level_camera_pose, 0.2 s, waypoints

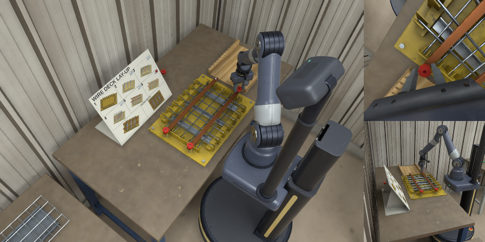R 314 1306 1150, 0 100 0, -94 0 -35, 38. Base. Camera 2220, 0 81 58, 100 0 0
R578827537500600500406500465038 B500500500

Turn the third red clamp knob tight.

R578827537500600500448500415038
